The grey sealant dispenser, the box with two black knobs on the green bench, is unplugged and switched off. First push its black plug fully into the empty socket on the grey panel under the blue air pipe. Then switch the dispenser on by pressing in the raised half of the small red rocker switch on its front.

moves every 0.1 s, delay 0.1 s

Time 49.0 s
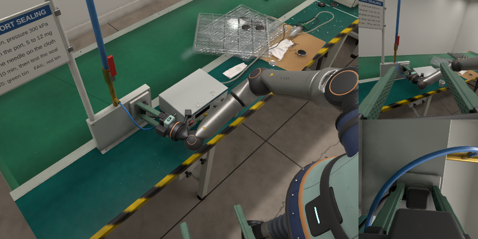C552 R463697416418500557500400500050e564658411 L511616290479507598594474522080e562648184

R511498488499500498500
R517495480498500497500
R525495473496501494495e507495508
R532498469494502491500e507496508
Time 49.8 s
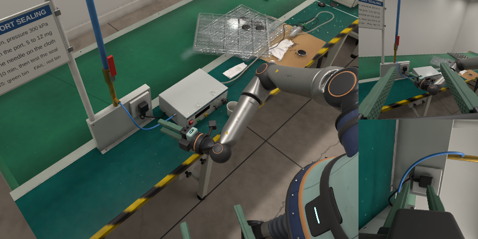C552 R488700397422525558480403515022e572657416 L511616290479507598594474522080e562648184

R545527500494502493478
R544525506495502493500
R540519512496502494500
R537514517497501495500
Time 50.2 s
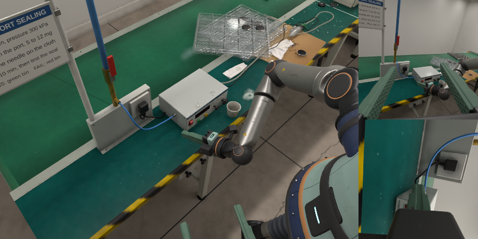C552 R508711399427538557470407523000e582656421 L511616290479507598594474522080e562648184

R529508518497501497500
R519505514498501498500
R510503508
R504501503500500499500
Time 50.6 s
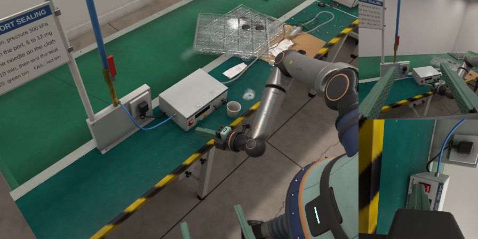C552 R517713405429542557467409526000e587650425 L511616290479507598594474522080e562648184

hold
hold
R497500504
R494500508
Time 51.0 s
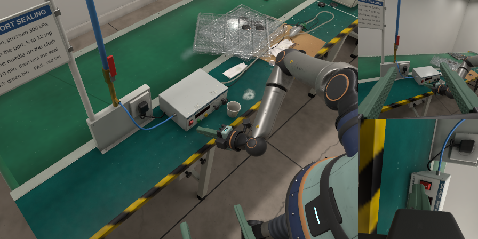C552 R517713405429542557467409526000e587650425 L511616290479507598594474522080e562648184

R490500512
R488500514
R490500513
R493500509
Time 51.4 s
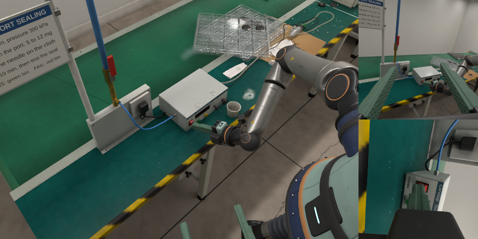C552 R512713410429542557467409526000e587648426 L511616290479507598594474522080e562648184

R494500507
R495502506
hold
hold
hold
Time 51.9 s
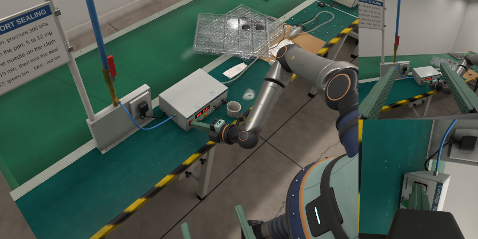C552 R512713411429543556466410527000e587647426 L511616290479507598594474522080e562648184

R498499502500500501510e496498500
R500498497500500501540
R504495486500500500540
R507492475500500500540
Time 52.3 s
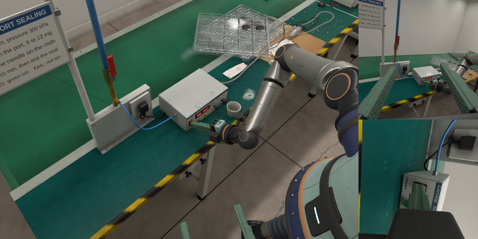C552 R512712409429542556467409527000e586647426 L511616290479507598594474522080e562648184

R506490470500500500540
R502490471500500500540
R500492479500500500540
R500495487501500500540
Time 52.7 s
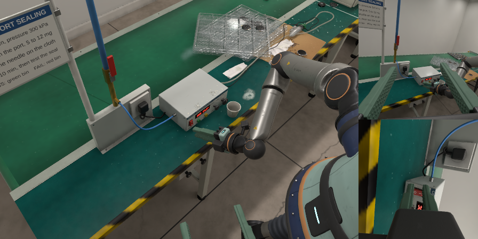C552 R514708397429543556467410527024e583653423 L511616290479507598594474522080e562648184

R500497494500500500540
R500499497500500500540
R500500500500500500538
hold
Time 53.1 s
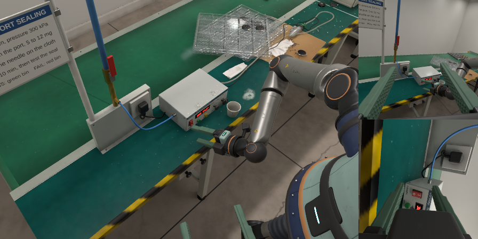C552 R514707396429542557467409527060e583654422 L511616290479507598594474522080e562648184

R500500501
hold
hold
hold
